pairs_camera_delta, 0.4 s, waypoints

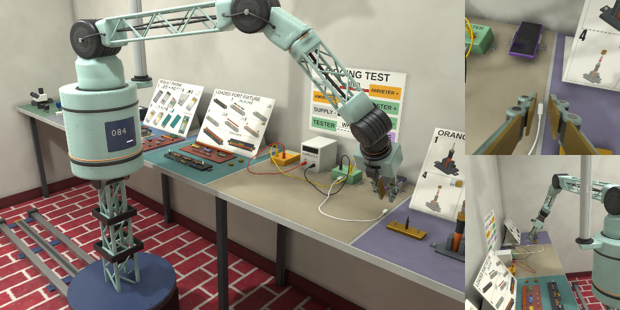R 523 131 1371, 39 62 68, 75 22 -63, 24. Base. Camera 670, -1 -94 -34

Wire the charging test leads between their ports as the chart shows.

position x=+1 y=+45 z=+16 rotation rx=-0.1 ry=-2.7 rz=-1.2 | base forward=+0 left=+0 turn_left=+0.0
